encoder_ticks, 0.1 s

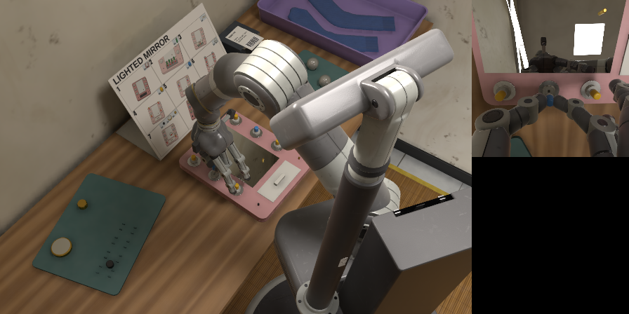R joints -56 32 -30 118 13 47 146, 448 237 77, -6 -2 -100, -85 -52 6, 6, tips 0 -16 175, 30 94 177, 0 13 177, -30 94 176. Torso joints 734. Base. Camera -357 431 1270, 55 -18 -81, -31 -95 0
1406,2414,1708,3388,2197,2578,3708,6,0,-16,175,30,94,177,0,13,177,-30,94,176,734,0,0,2048

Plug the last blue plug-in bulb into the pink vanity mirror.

1415,2425,1717,3391,2215,2559,3702,0,0,4,165,30,94,177,0,-19,160,-30,94,176,734,0,0,2048
